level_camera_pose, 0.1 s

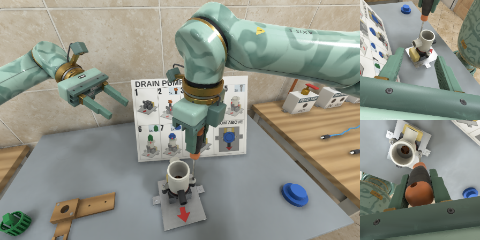R 38 259 242, 0 100 0, 62 0 78, 33. L -169 226 336, 82 47 -34, -39 0 -92, 54. Base. Head 8 39. Camera 488, 0 63 78, 100 0 0
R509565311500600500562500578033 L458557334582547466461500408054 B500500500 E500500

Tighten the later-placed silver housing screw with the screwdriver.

R510566311499600500591501541023
